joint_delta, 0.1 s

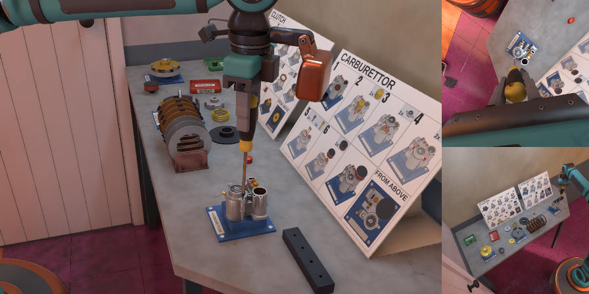R joints 17 9 77 0 94 19, 710 -198 258, -1 0 -100, 59 81 0, 33. Camera 527 -830 581, 18 85 -50, 98 -21 0

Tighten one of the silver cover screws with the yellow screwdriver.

R499498499500499281490
